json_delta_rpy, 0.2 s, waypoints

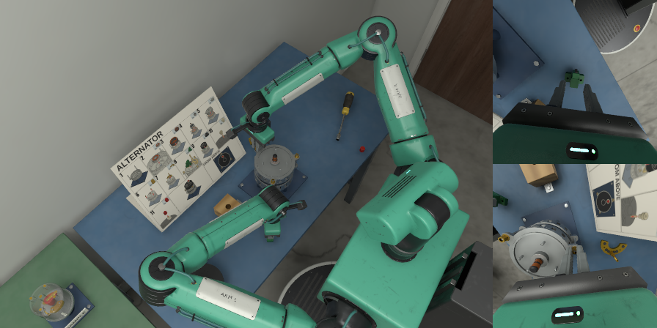R 555 -173 165, 0 0 -100, 98 -22 0, 9. L 378 10 59, 0 1 -100, -61 79 1, 36. Camera 146 428 1306, 30 -40 -87, -82 -58 -2

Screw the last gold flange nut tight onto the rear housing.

{"right": {"position": {"x": 0.4, "y": -0.9, "z": 1.1}, "rotation": {"roll": -0.3, "pitch": -0.3, "yaw": 0.1}, "grip": 0.00}, "left": {"position": {"x": 0.1, "y": -0.3, "z": 0.1}}}
